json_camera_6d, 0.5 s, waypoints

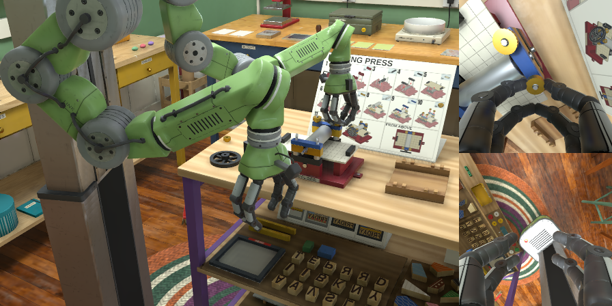R 67 115 953, 4 90 43, -81 28 -52, 48, tips 18 -32 146, 18 32 147, -18 32 146, -18 -32 147. L 333 -93 1506, 9 94 33, 89 -23 39, 17, tips 19 16 146, 18 -17 146, -18 -5 141, -18 5 141. Base. Camera 715, -4 -90 -43
{"right": {"position": [0.067, 0.115, 0.953], "rotation": [0.591, 0.327, -0.737, -0.805, 0.284, -0.520], "gripper": 0.048, "thumb": [0.018, -0.032, 0.146], "index": [0.018, 0.032, 0.147], "middle": [-0.018, 0.032, 0.146], "ring": [-0.018, -0.032, 0.147]}, "left": {"position": [0.333, -0.093, 1.506], "rotation": [-0.439, -0.261, 0.860, 0.894, -0.226, 0.388], "gripper": 0.017, "thumb": [0.019, 0.016, 0.146], "index": [0.018, -0.017, 0.146], "middle": [-0.018, -0.005, 0.141], "ring": [-0.018, 0.005, 0.141]}, "base": [0.000, 0.000, 0.000]}

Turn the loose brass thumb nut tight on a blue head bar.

{"right": {"position": [0.067, 0.115, 0.953], "rotation": [0.591, 0.326, -0.738, -0.805, 0.285, -0.520], "gripper": 0.048, "thumb": [0.018, -0.032, 0.146], "index": [0.018, 0.032, 0.147], "middle": [-0.018, 0.032, 0.146], "ring": [-0.018, -0.032, 0.147]}, "left": {"position": [0.323, -0.093, 1.505], "rotation": [0.096, -0.324, 0.941, 0.995, 0.005, -0.100], "gripper": 0.003, "thumb": [0.019, -0.011, 0.132], "index": [0.018, 0.020, 0.125], "middle": [-0.018, 0.019, 0.127], "ring": [-0.018, -0.019, 0.127]}, "base": [0.000, 0.000, 0.000]}
